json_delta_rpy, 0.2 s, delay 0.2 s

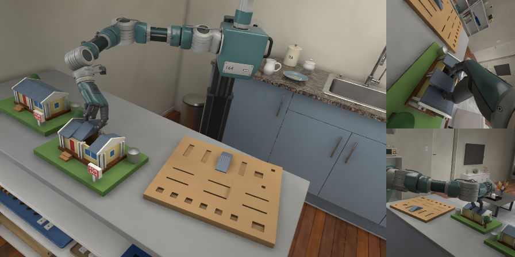R 492 -531 992, 26 -18 -95, 50 86 -2, 41, tips 15 18 125, 24 73 125, 7 73 125, -10 41 59, -21 40 54. Base. Camera 1323 -265 1538, -85 9 -53, 1 99 15

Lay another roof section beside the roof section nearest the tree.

{"arm": {"position": {"x": -0.7, "y": 0.9, "z": 5.5}, "grip": 0.49, "thumb": {"thumb_x": -0.1, "thumb_y": -3.1, "thumb_z": 0.1}, "index": {"index_x": 0.0, "index_y": 2.1, "index_z": 0.0}, "middle": {"middle_x": 0.0, "middle_y": 2.1, "middle_z": 0.1}}}
